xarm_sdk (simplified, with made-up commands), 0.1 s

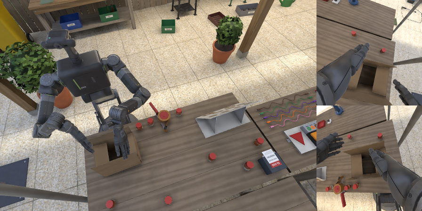R 471 -23 379, -15 79 -59, 78 -28 -57, 30, tips 55 104 75, 27 143 97, 4 153 102, -18 145 97, -40 123 86. L 583 56 377, -5 -69 -72, -81 -40 44, 28, tips 55 -104 74, 27 -143 97, 4 -151 106, -17 -145 97, -39 -120 89. Base. Camera 982 235 1281, -51 15 -84, 36 93 -5
right.set_servo_cartesian([471.3, -23.5, 378.8, -136.3, -35.0, 41.7])
right.set_gripper_position(264)
right.move_thumb(55.5, 103.6, 74.6)
right.move_index(27.1, 143.3, 97.1)
right.move_middle(4.3, 153.3, 101.6)
right.move_ring(-17.5, 145.0, 97.4)
right.move_little(-39.7, 122.9, 85.6)
left.set_servo_cartesian([583.3, 56.3, 377.2, 148.8, -32.7, -45.6])
left.set_gripper_position(251)
left.move_thumb(55.3, -103.7, 74.5)
left.move_index(26.8, -143.4, 96.8)
left.move_middle(4.4, -150.7, 105.7)
left.move_ring(-17.5, -145.1, 97.5)
left.move_little(-39.5, -120.2, 88.6)
base.move(0.0, 0.0, 0.0)

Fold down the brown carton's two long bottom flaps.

right.set_servo_cartesian([431.5, -25.2, 362.0, -153.1, -31.5, 63.5])
right.set_gripper_position(265)
right.move_thumb(55.8, 103.4, 74.6)
right.move_index(26.7, 142.5, 97.0)
right.move_middle(4.2, 153.4, 101.5)
right.move_ring(-17.7, 144.8, 96.6)
right.move_little(-39.7, 122.9, 85.8)
left.set_servo_cartesian([594.5, 45.3, 359.5, 167.9, -26.3, -64.2])
left.set_gripper_position(253)
left.move_index(26.9, -143.4, 96.8)
left.move_middle(4.4, -153.6, 101.9)
left.move_ring(-17.6, -144.3, 98.2)
left.move_little(-40.2, -123.0, 84.8)
base.move(-0.1, 0.0, 0.0)
